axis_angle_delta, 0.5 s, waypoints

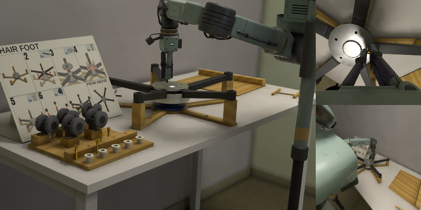R 640 167 121, 1 -1 -100, 81 -59 1, 6. Base. Camera -555 1611 513, 63 -73 -26, -75 -66 3

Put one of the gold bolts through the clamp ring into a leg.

position: 0.1 0.0 -1.0; rotation: -0.74 -0.59 0.32 0.1; gripper: 0.7
base: 0.0 0.0 0.0
